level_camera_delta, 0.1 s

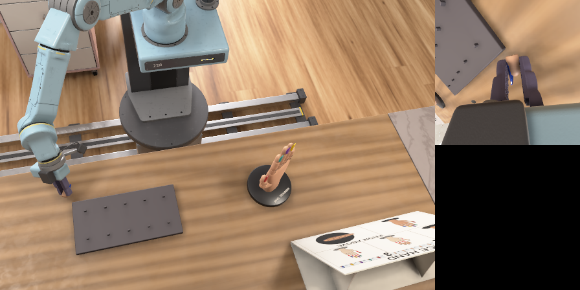R -315 1091 453, 27 84 -46, -87 43 26, 15. Base. Camera 1129, 9 87 49, 100 -10 0

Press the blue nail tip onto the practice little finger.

R503497503514520475485
